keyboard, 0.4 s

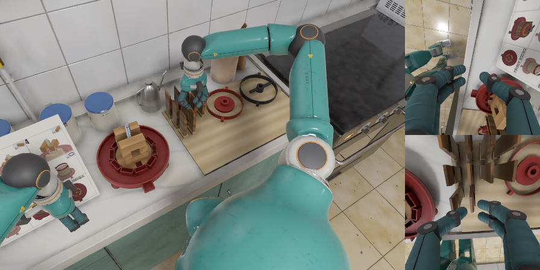R 12 756 676, 1 100 2, 86 -2 52, 16, tips 0 -17 146, 12 16 147, -12 16 147. L -268 702 261, 4 100 8, -64 -4 77, 22, tips 0 20 145, 12 -19 147, -12 -19 146. Base. Camera 924, 5 81 58, 100 -6 0

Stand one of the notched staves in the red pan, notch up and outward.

R> a1 f26 w1
